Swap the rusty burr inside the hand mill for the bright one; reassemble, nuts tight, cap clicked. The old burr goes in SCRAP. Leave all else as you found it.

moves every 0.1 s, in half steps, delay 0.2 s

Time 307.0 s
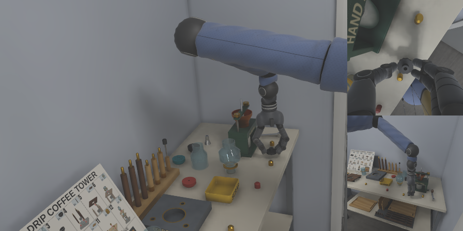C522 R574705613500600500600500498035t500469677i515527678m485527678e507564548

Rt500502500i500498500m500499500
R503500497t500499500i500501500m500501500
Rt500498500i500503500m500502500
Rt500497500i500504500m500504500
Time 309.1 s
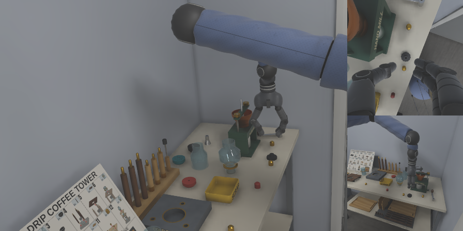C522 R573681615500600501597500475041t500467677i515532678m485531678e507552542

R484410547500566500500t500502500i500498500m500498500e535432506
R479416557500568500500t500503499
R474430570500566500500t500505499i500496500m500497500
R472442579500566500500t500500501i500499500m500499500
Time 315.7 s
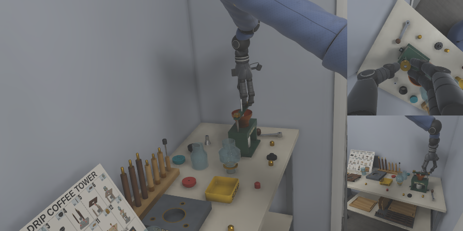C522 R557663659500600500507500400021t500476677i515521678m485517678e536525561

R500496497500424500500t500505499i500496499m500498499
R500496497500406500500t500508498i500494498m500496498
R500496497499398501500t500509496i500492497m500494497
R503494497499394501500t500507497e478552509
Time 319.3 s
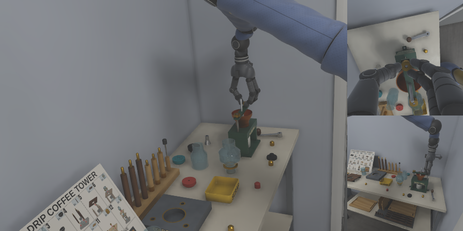C522 R557663658500600500582500443016t500480676i515521678m485516677e531530560

R503494497499394501500
R501494499500394500500
R501492499500396500500e485550511
R501492499499398501500e491544511
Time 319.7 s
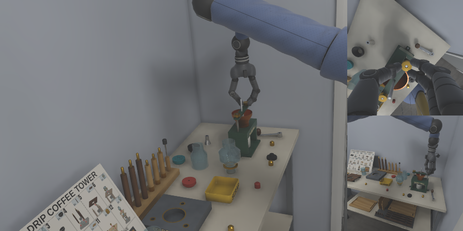C522 R557663658500600500598500518016t500480676i515521678m485516677e524540559

R500494500499424501500e498532513
R500494500500464500500
hold
hold
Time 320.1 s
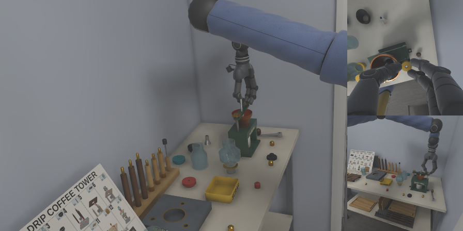C522 R557663657501600500570500572016t500481676i515521678m485517678e520548559

R499494501500502503500t500506498i500494498m500495499
R497492500500510503500t500502500i500498500m500499500e518484514
R497492500501538501500t500499500i500501500m500501500e522472512
R497492500500568500500t500498500i500503500m500502500e525464510
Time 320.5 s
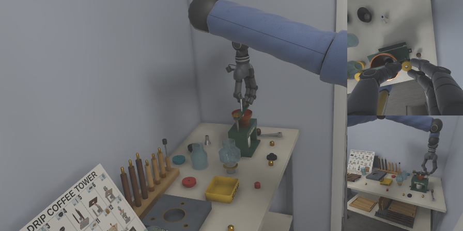C522 R557663657500600500570500572016t500480676i515521678m485517678e520548559

R499492501501590499500t500496499i500504499m500502499
R500494500503600500500t500496500i500504500m500502499
R500496497503604500500t500497500i500502500
R501496499500606500500m500501499e539460516
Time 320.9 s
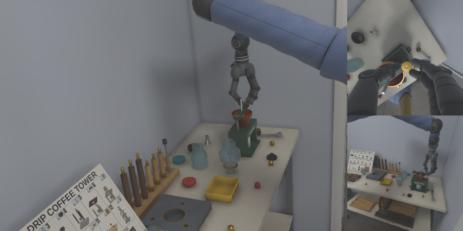C522 R557663658500600500596500527023t500477676i515524678m485522678e524540559

R501498499500606500500t500499500i500499500m500502500
R503498500501604499500t500501500i500498500m500499500
R503498500501606499500t500505500i500495500m500497501e542462516
R503498497501608499500i500495500
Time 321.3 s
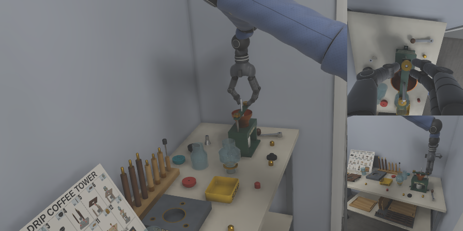C522 R556663658500600499587500451027t500475676i515525678m485523677e531530560

R504498496501608499500t500505500i500495500m500496500
R503498497503602500500t500499500i500501500m500495500
R504498499501570499500i500501500m500495500
R503498497501526499500m500495500
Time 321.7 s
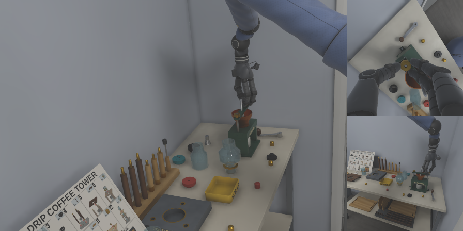C522 R557663659500600500527500404020t500478677i515521678m485519678e540521562

R502496496500478500500m500495500
R502496496500440500500t500503499i500498499m500499499e481532506
R500496497500414500500t500507498i500496499m500498499
R500496497500398500500t500510497i500493498m500496498
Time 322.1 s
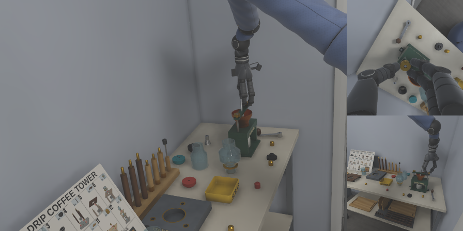C522 R557663659500600500519500402020t500476677i515522678m485514679e542518562

R503494497499392501500t500510497i500492498m500494498
R503494497499394501500e470554509
R503494497499394501500t500509497i500491497m500493497
R501494499499394501500
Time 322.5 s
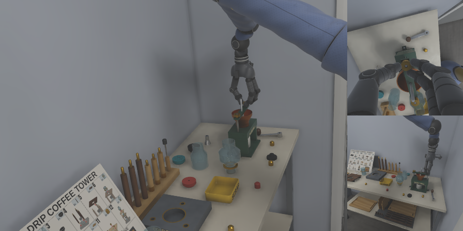C522 R557663658500600500580500440016t500479676i515521678m485514678e534527560

R501494499500394500500t500508497e477554507
R501494499500394500500
R500494500499396501500
R500494500499398501500
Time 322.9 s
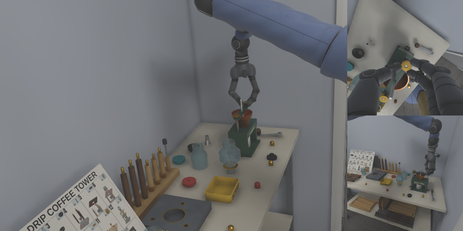C522 R557663658501600500599499514015t500480676i515521678m485515678e526537559

R500494500500418503500t500504499i500495499m500495499e494536511
R497492500500460503500t500501500i500499500m500499500e508506512
R497492500500506500500t500499500i500502500m500501500e521482514
R496492501500548500500t500497500i500503500m500502500e525470512
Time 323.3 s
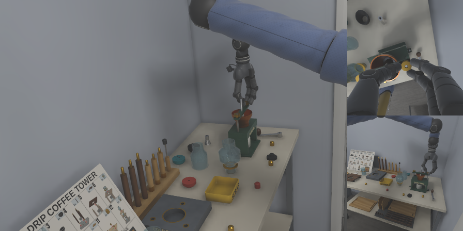C522 R558663657500600500571500571016t500479677i515521678m485515678e521546559

R496492501501578501500t500496499i500504499m500503499e529466514
R499494501501596501500t500495500i500504500m500506499e532462514
R500496500503604500500t500497500m500506498
R501496499501608499500i500499500m500505498
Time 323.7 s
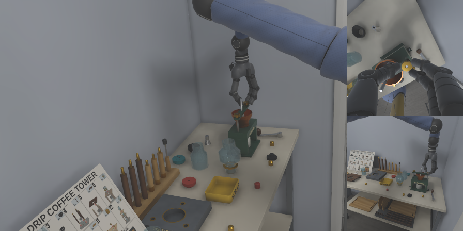C522 R557663658500600500592500539024t500476676i515525678m485521679e525540559

R501496499501606499500i500499500m500503500e542460516
R501496499501608501500m500500501
R501498499503610500500t500505500i500495500m500497501
R504498499501610499500m500495500
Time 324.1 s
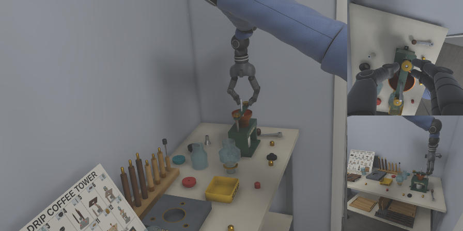C522 R556663658500600500592500462029t500474676i515525678m485526678e531530560

R504498499501608499500i500495500m500494500
R503498497501606499500t500499500i500495500m500495500e553466522
R503498497501590499500i500501500m500495500
R502496496500548500500i500501500m500495500
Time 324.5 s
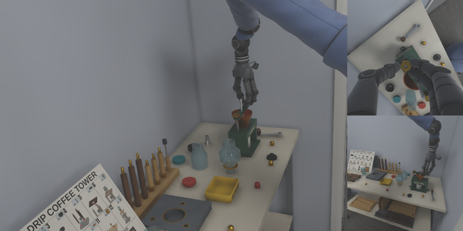C522 R557663659500600500536500407021t500477677i515521678m485521678e541520562

R502498496500502500500t500501500m500495500
R500498497500458500500t500501500m500495500
R500496497500426500500m500494500
R500496497500404500500t500504499i500497499m500498499
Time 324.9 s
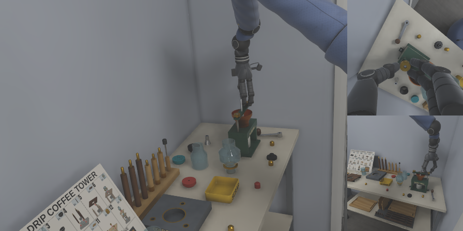C522 R557663659500600500512500401020t500476677i515521678m485516678e546515563

R501494499501394501500t500507497i500494498m500497497e459554502
R501494499499390501500t500510496i500491497m500495497
R504494499499390501500t500508497m500494497
R503494500499392501500i500490497m500493498e470556506
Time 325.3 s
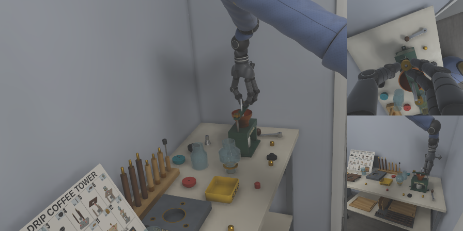C522 R556663658500600500574500433017t500479676i515522678m485514678e537523561

R503494500499394501500
R501494501499394501500
R500494500501394501500i500489497e477554507
R499494501501394501500
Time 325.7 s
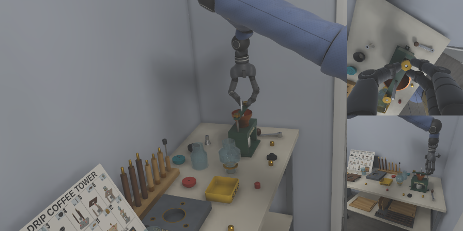C522 R557663657500600499600500506015t500479676i515522678m485513678e528534560

R499492501499404501500t500505499i500492498m500495498
R499494501499442501500t500502499i500497499m500498499
R496494501500486503500t500499500i500501500m500501500
R496492501501534501500t500498500i500503500m500502500e518482511
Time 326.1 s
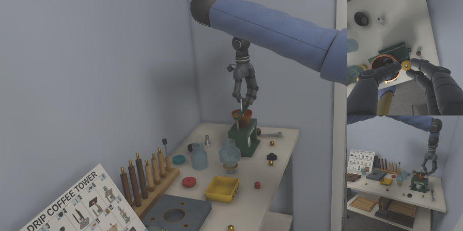C522 R558663657501600499572500569016t500479676i515521679m485513678e522544559

R496492501501568501500t500497500i500504500m500502500e526466511
R497492500501590501500t500496500i500504500m500502499e531462513
R497494500501600501500t500499500i500502500e532464514
R500494500501606499500
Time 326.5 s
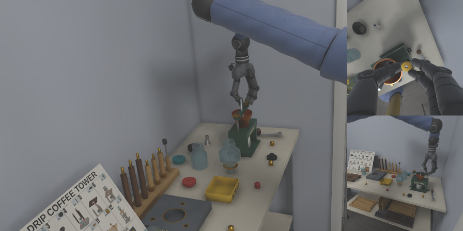C522 R557663658500600500589500545023t500476676i515525679m485519679e524541559

R500496500501608499500e539460516
R501496499503608500500m500498499
R501498499503608500500i500496499m500499499
R504498499501610499500t500503501i500494500
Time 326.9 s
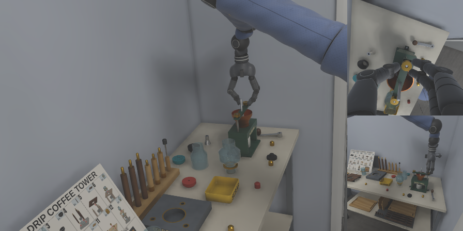C522 R556663658500600500595500469025t500476676i515526679m485520678e530531560

R503500500501610499500i500494500m500501501e553462522
R504498499501606499500t500504501i500495500
R503496497503600500500t500501499i500498499m500501500
R502496496503568500500t500505498i500497499m500497499
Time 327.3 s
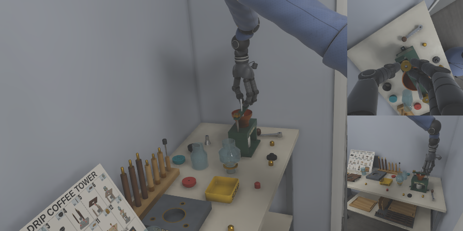C522 R557663659500600500543500410021t500478677i515521679m485520678e540521562

R502496496500528500500t500508497i500494498m500494498
Rt500511496i500493498m500493498
hold
R502496496500496500500t500511496i500493498
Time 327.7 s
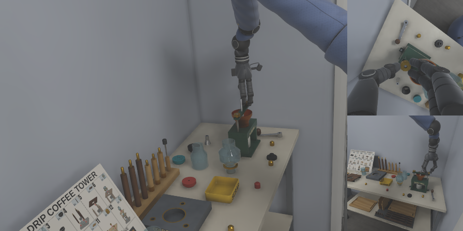C522 R557663659500600500504500400018t500478677i515520678m485517677e546515563

R502496496500470500500
R502496496500434500500
R500496497500408500500i500492497
R500496497499394501500e460554504
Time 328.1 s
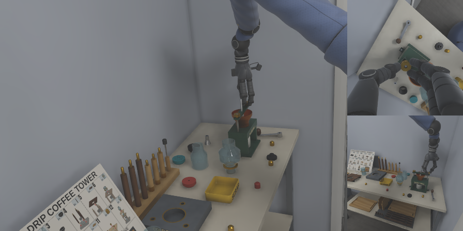C522 R557663659500600500518500402016t500479676i515520678m485516677e545516563

R500494497499390501500
R503494497499392501500
R503494497499396501500e470554506
R501494499499396501500
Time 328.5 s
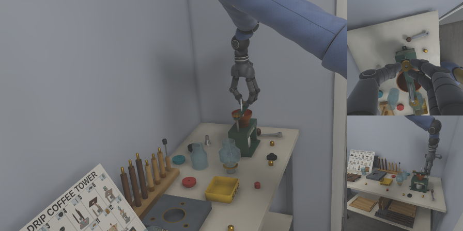C522 R557663659500600500582500442016t500480676i515521678m485517677e535525561

R503494497499394501500
R501494499501394501500t500508497i500490497m500494498e476554506
R501494499501396501500
R501494499499398501500
